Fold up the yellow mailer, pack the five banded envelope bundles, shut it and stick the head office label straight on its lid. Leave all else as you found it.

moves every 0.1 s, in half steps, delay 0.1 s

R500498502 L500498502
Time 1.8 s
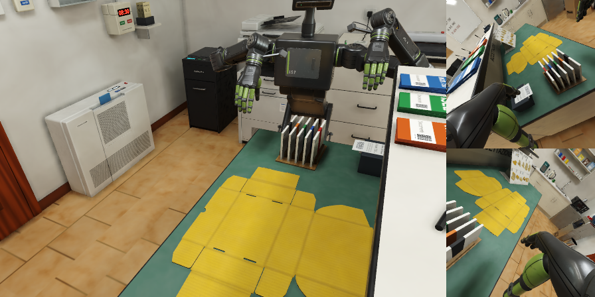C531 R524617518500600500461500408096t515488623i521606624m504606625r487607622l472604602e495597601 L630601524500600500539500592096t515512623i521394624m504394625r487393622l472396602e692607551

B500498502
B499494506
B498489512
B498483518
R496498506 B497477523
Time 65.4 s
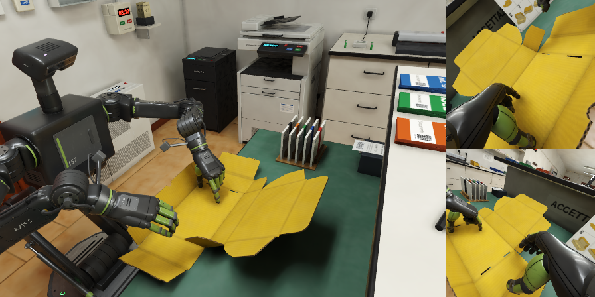C531 R454635386519594529598482494071t515504624i521590625m504590625r488590622l473590609e356625355 L483659443500600499439501579058t514503624i515404625m506457573r490459565l478460559e463631537

R433502565484484479500
R435526563489488483500
R452546552493490487500
R483560535496492494500
R517558511500494500500
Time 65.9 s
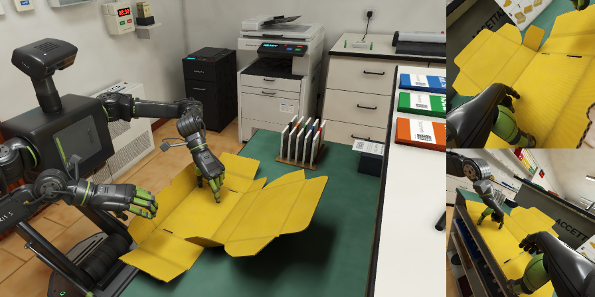C531 R440641401532593520594466508071t515504624i521590625m504590625r488590622l473590609e339626353 L483659443500600500439500579058t514503624i515404625m506457573r490459565l478460559e463630537

R540544495501492510500
R551522490500484520500
R555504494500476524500
R556498502500472524500
R555496512498470522500t500502500
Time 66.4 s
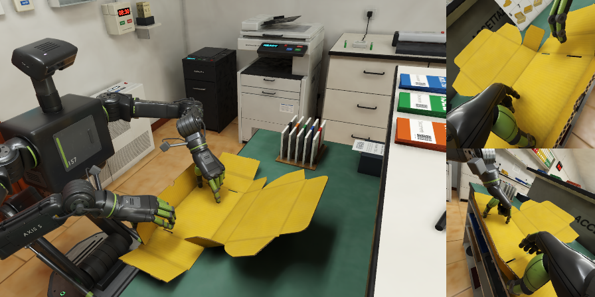C531 R451649400514596524595480522072t515502624i521590625m504590625r488590622l473590609e352630355 L483659443500600500439500579058t514503624i515404625m506457573r490459565l478460559e463630537

R555494520498470522500
R554494530498474522500t500502501
R551494542497478518500t499503501e593474543
R542492549497484512500
R529494546
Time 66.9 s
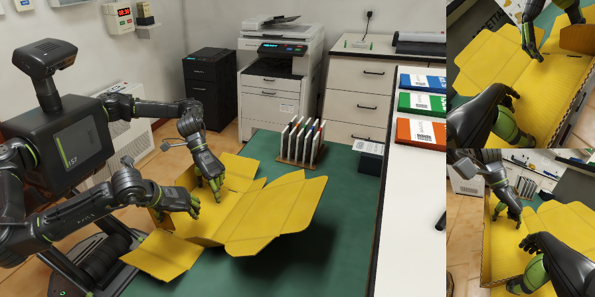C531 R464649408489597523589499546072t515502625i521590625m504590625r488590622l473590609e378626365 L483659443500600499439501579058t514504624i515404625m506457573r490459565l478460559e463630537

R515498537
R506500523t501503500
R496498500
R486496469
R472494446500502498500t501501500
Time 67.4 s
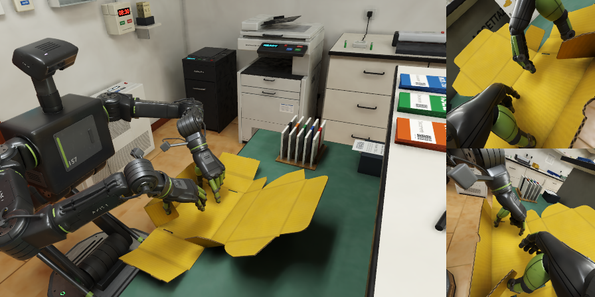C531 R466648413488597523588500547069t514506625i521590625m504590625r488590622l473590609e384625369 L483659443500600499439501579058t514503624i515404625m506457573r490459565l478460559e463630537

R457492433500508494500
R447486432503516490500t501499500e417500456
R443480433505524486500t500498500e405500457
R451474438505530490500t500499500i500499500m500499500l500501500
R466470445508532497500
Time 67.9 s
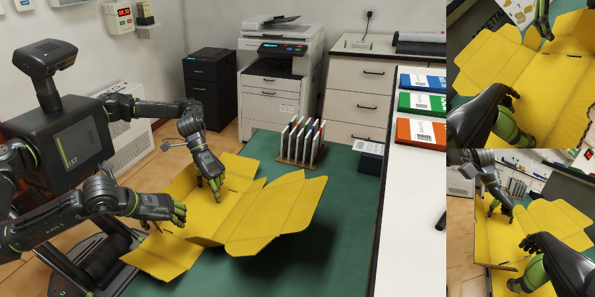C531 R454645395500597526594491534070t515505625i521590625m504590625r488590622l473590609e366626359 L483659443500600499439500579058t514503624i515404625m506457573r490459565l478460559e463631537

R476470450510534503500t500502500i500497500r500499500
R480470450510536503500t500508500i500495500m500498500
R480474450510534503500t500502500i500498500m500499500r499498500l500499500
R480482450510534505500t500499499i500501500m500499500
R482494450508536505500i500501500m500499500
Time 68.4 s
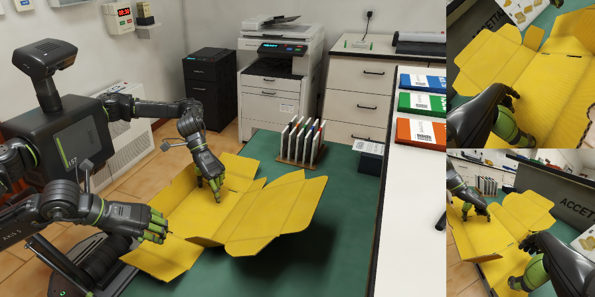C531 R448637380508594534600491501063t515509625i521586625m504588625r487589622l473590609e352623354 L483659443500600499439501579058t514503624i515404625m506457573r490459565l478460559e463631537

R482504450508536505500t500498500r500499500
R484512451510536505500t500500501m500498500l500499500
R484516451508534505500t500501500m500499500
R486526453508532505500t500501500i500499500m500499500r500499500
R485540457508530505500
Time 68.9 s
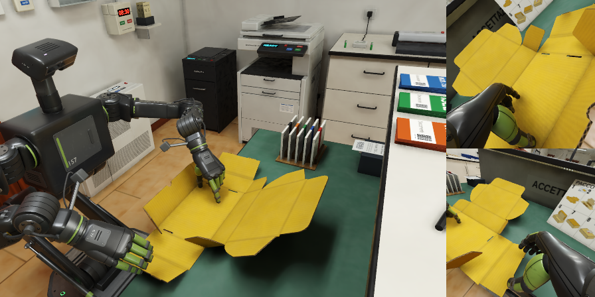C531 R444640366516591537594497467064t515507624i521587625m504587625r487587622l473589609e342623353 L483659443500600499439501579058t514503624i515404625m506457573r490459565l478460559e463631537

R488552469504520504500e472502500
R493562483e480506500
R496556494500502500500
R496544498
R498524498
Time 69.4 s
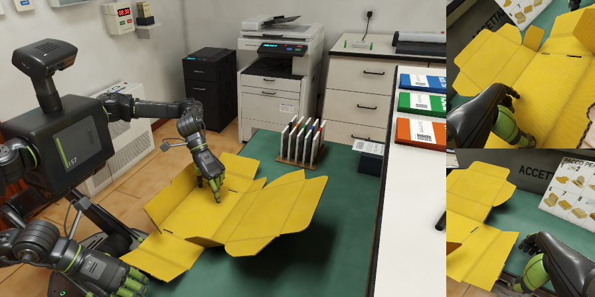C531 R442655359519591538589500455064t515507624i521586625m504586625r487587622l473589609e336625353 L483659443500600500439501579058t514503624i515404625m506457573r490459565l478460559e463631537

R500510500
hold
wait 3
R502498504
R504498504
hold
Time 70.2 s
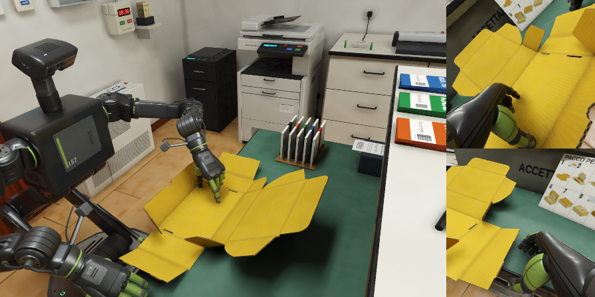C531 R442657359519591538589500455064t515507624i521586625m504586625r487587622l473589609e335626353 L483659443500600499439501579058t514503624i515404625m506457573r490459565l478460559e463631537

hold
hold
R501496510
R504492520500502500500
R510488533
R511484539498502500500
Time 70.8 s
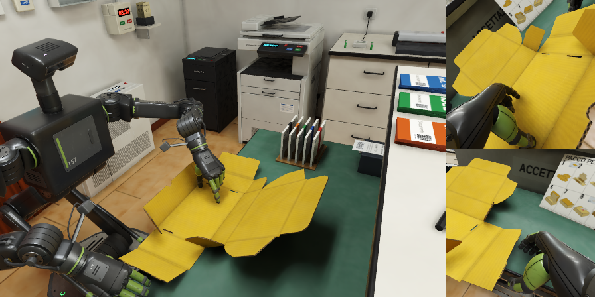C531 R442657361519591538589500455064t515507624i521586625m504586625r487587622l473589609e336626353 L483659443500600499439501579058t514503624i515404625m506457573r490459565l478460559e463631537

R517474543496502502500
R521466546494500504500
R521458544494500506500
R519454540494500504500
R519450538496498502500i500500501
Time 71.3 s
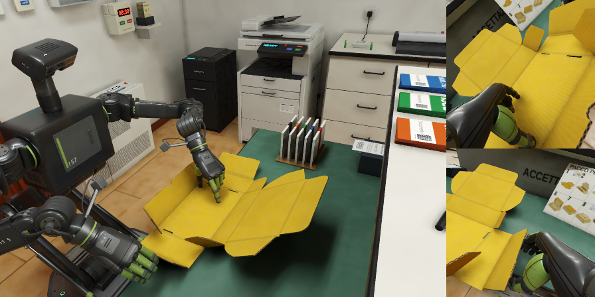C531 R446649372518592534588500453064t515507624i521586625m504586625r487587622l473589609e343625353 L483659443500600499439501579058t514504624i515404625m506457573r490459565l478460559e463631537

R519448536496498502500
R521452538494500504500
R523456544494500504500
R524462548492500503500
R526470550492500505500
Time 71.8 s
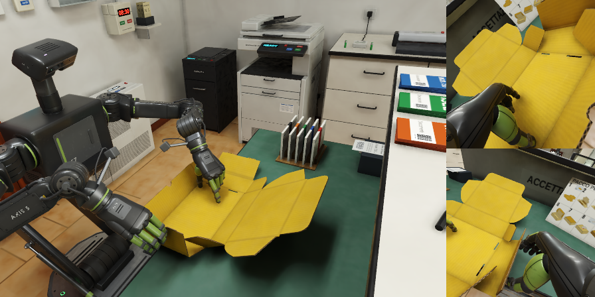C531 R452637382516594530588500453064t515507624i520586626m504586625r487587622l473589609e356620355 L483659443500600499439501579058t514504624i515404625m506457573r490459565l478460559e463631537

R528476552492500505500i501499499e555472518
R530480556492498503500
R530488556492498503500
R530494556494500504500i502500500
R528502554494500504500
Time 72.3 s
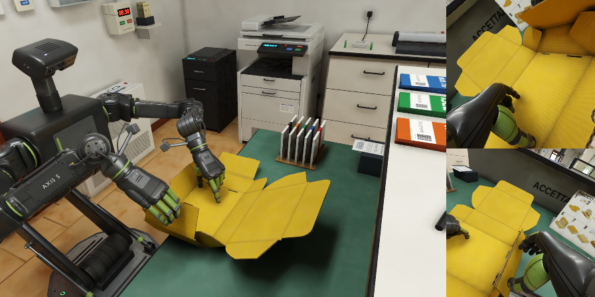C531 R459631396512597522589500454064t515507624i521586625m504586625r487587622l473589609e371613361 L483659443500600499439501579058t514504624i515404625m506457573r490459565l478460559e463631537

R524508550494500504500
R524512548494500504500
R521510540494500504500
R500498504498498500500
R477486462504498496500i500500501e462502475
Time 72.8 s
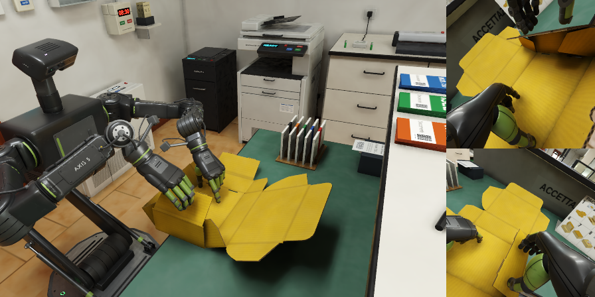C531 R466633409508598516588500453064t515507624i522586625m504586625r487587622l473589609e383611368 L483659443500600499439501579058t514504624i515404625m506457573r490459565l478460559e463631537

R463486435508500495500e435504461
R460494427510500495500i499500500
R460504427510500497500
R459508429510500497500
R461508433506500496500
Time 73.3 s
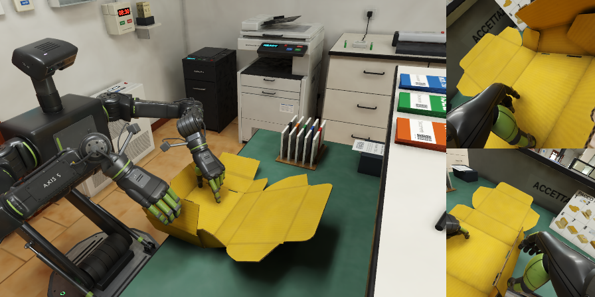C531 R457631393512597523589500453064t515507624i521586625m504586625r487587622l473589609e368614359 L483659443500600499439500579058t514504624i515404625m506457573r490459565l478460559e463630537

R467500437
R481462462490500505500
R496426494481498511500
R521430540477494512500
R539458571477490510500t500499500i500501500m500501500r500501500l500501500e579448536
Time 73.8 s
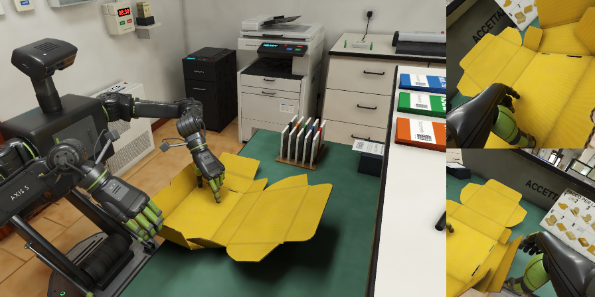C531 R451625380510598520589500454064t515507624i521586625m504586625r487587622l473589609e361612357 L483659443500600499439501579058t514504624i515404625m506457573r490459565l478460559e463630537

R542484575481480507500
R537502563488470505500t500498500i500502500m500502500r500502500l500499501
R532512553492466503500
R529514546492464501500t500498500i500502500m500502500r500502500l500501500
R529516546494464500500l500502499
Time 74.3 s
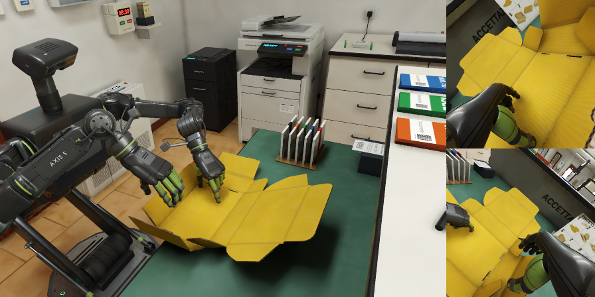C531 R460621397501600505597500474067t515506624i521588625m504588625r487588622l472589609e377606365 L483659443500600499439501579058t514504624i515404625m506457573r490459565l478460559e463630537

R527526546494466500500i500502500l500503499
R523550540496470502500m500501500
R520574532496476502500
R512588521498486500500e500542496
R505590510500494498500e493544491
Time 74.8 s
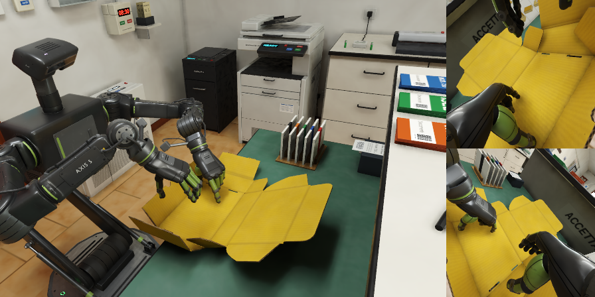C531 R467633408499600500600501504070t515505624i521590625m504590625r487590622l472591608e384612368 L483659443500600499439500579058t514504624i515404625m506457573r490459565l478460559e463630537

R502576504e492538493
R500560504500498500500
R500546502
R500538500
R500538500
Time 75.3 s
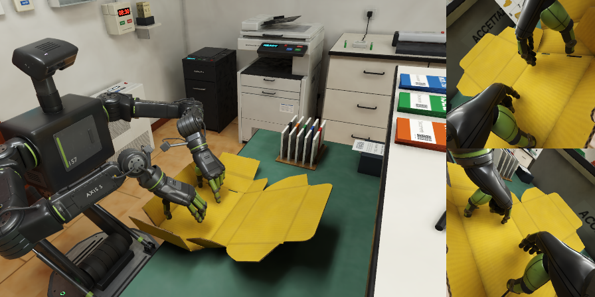C531 R468653409500600500600500508070t515504624i521590625m504590625r487590622l472592608e382622367 L483659443500600499439501579058t514504624i515403625m506457573r490459565l478460559e463630537

R500536502
R498528502
R498522500
R498522500
Rm500501501
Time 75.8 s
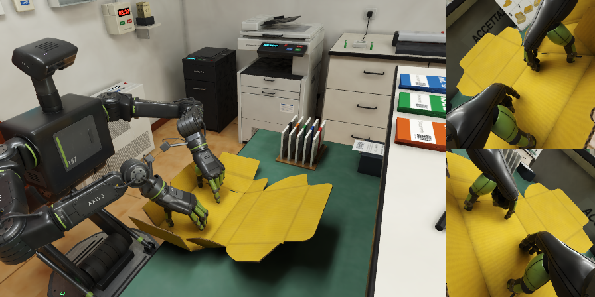C531 R469659409501600500600499508070t515504624i521590625m504589625r487590622l472592608e381625367 L483659443500600500439500579058t514503624i515403625m506457573r490459565l478460559e463630537

Rt501500500
Rm500502501
L500510502
L502494502
L504470500
R496522500t501500501 L508436501
Ri499501500m500503502 L510416505498498502500t501502500i500498500m500500501r500500501l500500501
Rm500504502 L519414517497494508500
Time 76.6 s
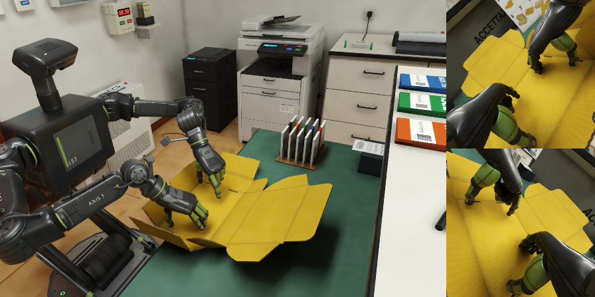C531 R469659409501600500600499508070t515503624i521589625m504588625r487590622l472592608e381625367 L483653443500600500439500579059t515504624i515403625m506457573r490459565l478460559e463627536

L532422533497488514500t500502500i500498500
L542430547494484520500
Ri501500500m500505501 L548438556494484522500t500501500i500499500
L552444560494482524500
Rt502501500m500506501 L548446558494482522500t500501500i500499500e496472522
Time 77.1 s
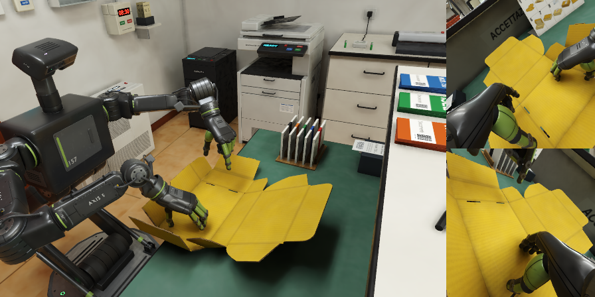C531 R469659409501600500600499508070t515504625i520590625m504588625r487590622l472592608e381625367 L492633453486599495431494572063t515506624i515400625m506457574r490459566l478460559e464618539

L538456547495486518500e497474516
L528468532497490512500
Rm500507501 L515484515500494506500
R496524500502500502500
hold
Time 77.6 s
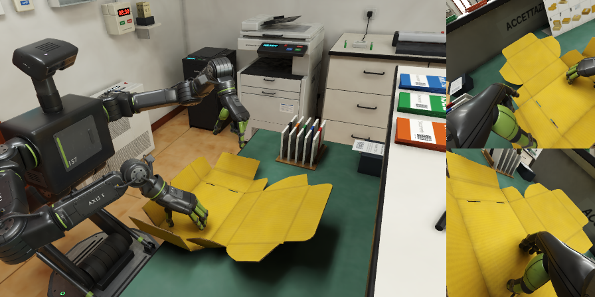C531 R469659409501600499600499508070t515504624i521590625m504588625r487590622l472592608e381626367 L501622464473596488424486564065t515508624i515399625m506457574r490459566l478460559e463613542

hold
Rm501507501
hold
Rm501508501
Rm500508501 L502500500
hold
Rt502500500
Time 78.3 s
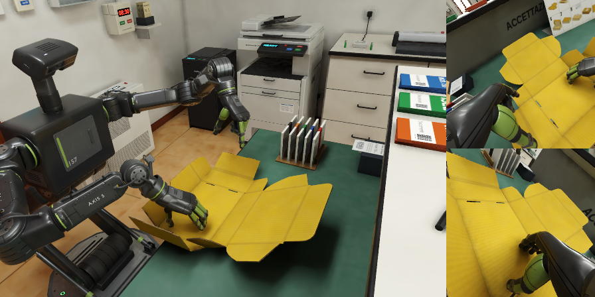C531 R469659409501600500600499508070t515504624i521590625m504589625r487590622l472592608e381626366 L501622464473596489424486563065t515508624i515399625m506457574r490459566l478460559e463613542

hold
Rm500509501
Li501499500m500500504r500501501
Lt500502500i503498500m499497521r500503512l501502505
Lt500504499i505497499m498477542r498488541l501500526
Rt503500500 Lt500504499i505497499m498445544r496454554l497477546
Rm500510501 Lm499447528r496436541l492441539
Lm500464509r499446515l492438516
